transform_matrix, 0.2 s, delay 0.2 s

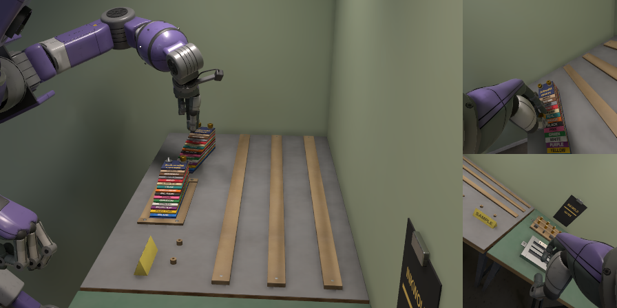R 349 -432 123, 0 0 -100, 100 0 0, 16, tips 17 25 107, 17 69 108, 6 44 74, -10 40 66. L 493 317 108, 0 0 -100, 16 -99 0, 7, tips 15 -34 124, 24 -56 125, 6 -56 126, -10 -43 56. Base. Camera 706 -1086 558, -7 93 -35, 100 8 0
right matrix: 0.003 1.000 0.001 0.349 1.000 -0.003 -0.005 -0.432 -0.005 0.001 -1.000 0.123; gripper: 0.016; thumb: 0.017 0.025 0.107; index: 0.017 0.069 0.108; middle: 0.006 0.044 0.074; ring: -0.010 0.040 0.066
left matrix: 0.987 0.160 0.003 0.493 0.160 -0.987 -0.001 0.317 0.003 0.002 -1.000 0.108; gripper: 0.007; thumb: 0.015 -0.034 0.124; index: 0.024 -0.056 0.125; middle: 0.006 -0.056 0.126; ring: -0.010 -0.043 0.056
base: 0.000 0.000 0.000

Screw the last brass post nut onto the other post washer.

right matrix: 0.003 1.000 0.001 0.348 1.000 -0.003 -0.004 -0.431 -0.004 0.001 -1.000 0.123; index: 0.017 0.068 0.108
left matrix: 0.904 0.429 -0.002 0.468 0.429 -0.904 -0.005 0.220 -0.003 0.004 -1.000 0.107; gripper: 0.000; thumb: 0.015 -0.045 0.121; index: 0.023 -0.052 0.124; middle: 0.006 -0.051 0.123
